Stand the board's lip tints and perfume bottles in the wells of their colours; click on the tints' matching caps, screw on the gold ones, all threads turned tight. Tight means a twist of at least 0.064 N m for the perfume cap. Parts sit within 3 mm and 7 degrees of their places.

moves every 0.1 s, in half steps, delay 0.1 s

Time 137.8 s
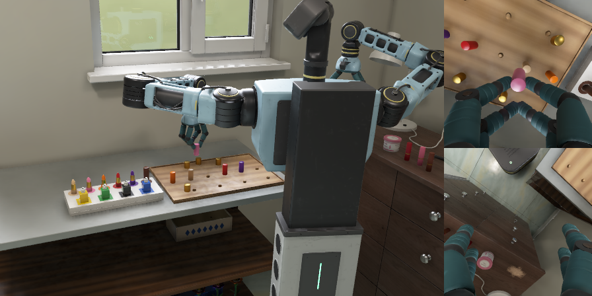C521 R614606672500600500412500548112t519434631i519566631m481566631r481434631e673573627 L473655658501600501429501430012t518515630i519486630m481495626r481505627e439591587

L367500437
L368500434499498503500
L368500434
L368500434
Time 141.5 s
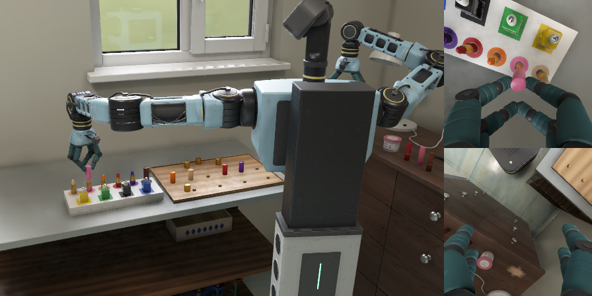C521 R614606672500600500412500548112t519434631i519566631m481566631r481434631e672573628 L389662620500600500430500428012t518515630i519486630m481495626r481505627e438597561

L503512496
L503514496
L502514499
L502512499
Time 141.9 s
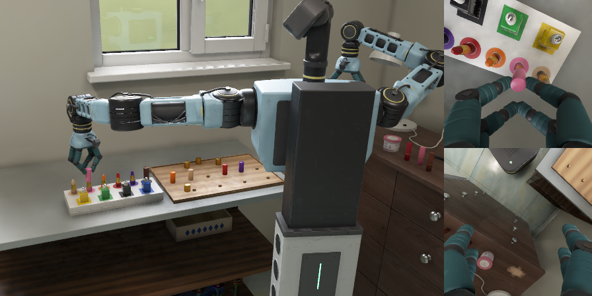C521 R614606672500600500412500548112t519434631i519566631m481566631r481434631e672573628 L389665619500600500430500428012t518515630i519486630m481495626r481505627e438597561

L502512499
L502512499
L502512499
L503512496
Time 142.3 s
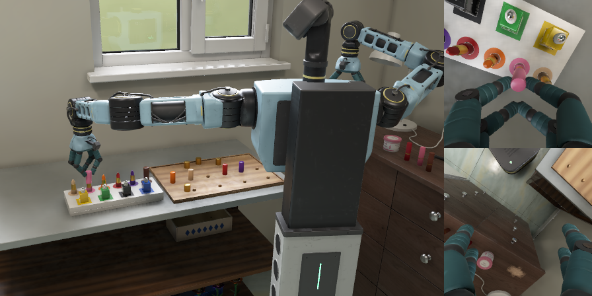C521 R614606672500600500412500548112t519434631i519566631m481566631r481434631e672573628 L389667620500600500430500428012t518515630i519486630m481495626r481505627e438597562

L503514496
L502514499
L502512499
L502512499
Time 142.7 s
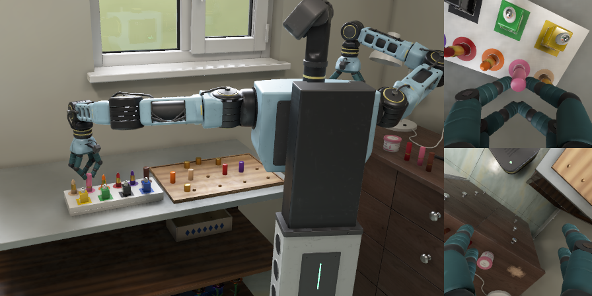C521 R614606672500600500412500548112t519434631i519566631m481566631r481434631e672573628 L389670620500600500430500428012t518515630i519486630m481495626r481505627e438597562

hold
hold
hold
hold
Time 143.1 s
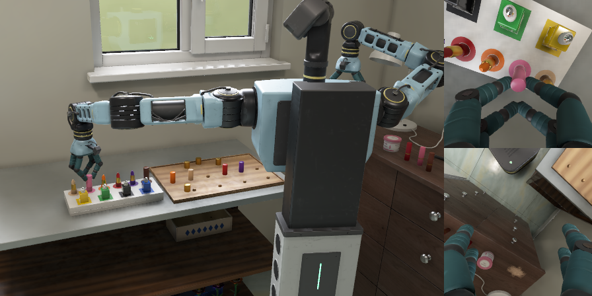C521 R614606672500600500412500548112t519434631i519566631m481566631r481434631e672573628 L389671620500600500430500428012t518515630i519487630m481495626r481505627e438597563

hold
L501502497
hold
L502498499
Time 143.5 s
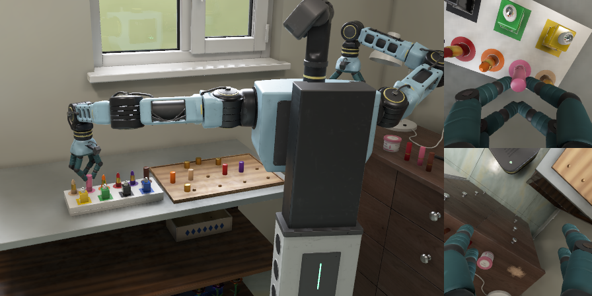C521 R614606672500600500412500548112t519434631i519566631m481566631r481434631e672573628 L389671620500600500430500428012t518515630i519487630m481495626r481505627e438597563

hold
hold
L501500497
L502498499
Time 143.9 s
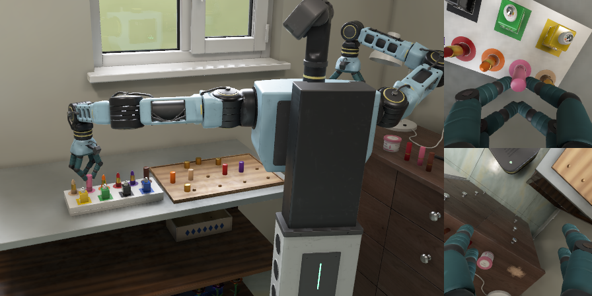C521 R614606672500600500412500548112t519434631i519566631m481566631r481434631e672573628 L389670620500600500430500428012t518515630i519487630m481495626r481505627e438597563

Lm500525482r500475482
Lm500524482r500476482
Lt500477488i500537474
Lt500482492i500530483m500517488r500482487
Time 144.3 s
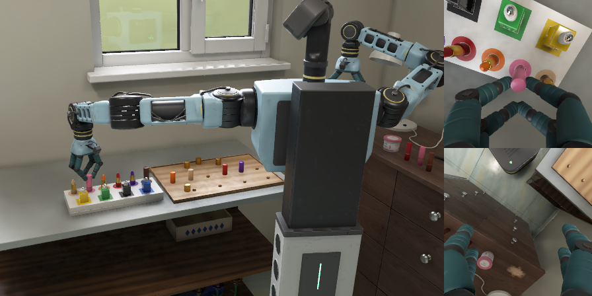C521 R614606672500600500412500548112t519434631i519566631m481566631r481434631e672573628 L389670620500600500430500428012t518515630i519487630m481495626r481505627e438597563

L501500497t500494498i500511496m500504497r500496497
L500502496t500501500i500499500m500495500r500505500
Lt500503500i500497500m500493501r500507501
Lt500504500i500495500m500492501r500508501
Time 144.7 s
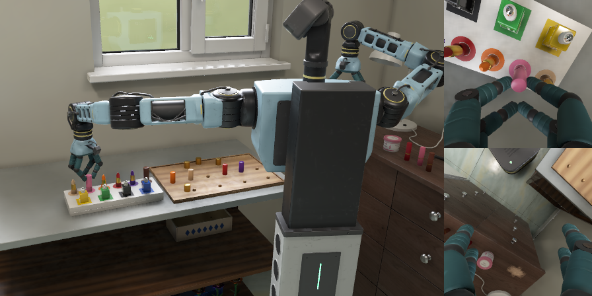C521 R614606672500600500412500548112t519434631i519566631m481566631r481434631e672573628 L389671620500600500430500428017t518518630i519485630m481491626r481509627e438597563

Li500496500
Li500496500m500495501r500506501
Li500497500m500493502r500507502
Li500497501m500493503r500508503
